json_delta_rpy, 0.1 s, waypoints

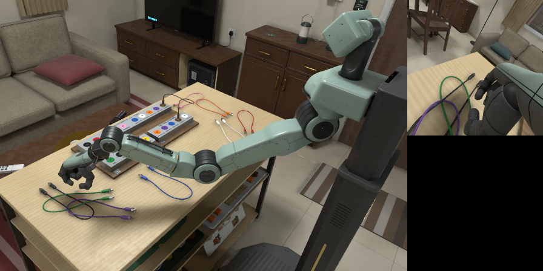R 664 562 55, -2 13 -99, 92 38 3, 11, tips 22 35 128, 24 77 131, 8 52 89, -13 49 80. Base. Camera -179 964 931, 49 -65 -58, -76 -64 9

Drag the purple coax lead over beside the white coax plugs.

{"arm": {"position": {"x": -3.2, "y": 11.3, "z": -4.5}, "rotation": {"roll": 2.1, "pitch": 0.1, "yaw": 0.7}, "grip": 0.10, "thumb": {"thumb_x": 0.7, "thumb_y": -0.5, "thumb_z": 0.0}, "index": {"index_x": 0.0, "index_y": -0.1, "index_z": -0.1}, "middle": {"middle_x": 0.0, "middle_y": 0.2, "middle_z": -0.8}, "ring": {"ring_x": 0.0, "ring_y": 0.0, "ring_z": 0.1}}, "base": {"forward": -0.3, "left": 0.0, "turn_left": 0.0}}
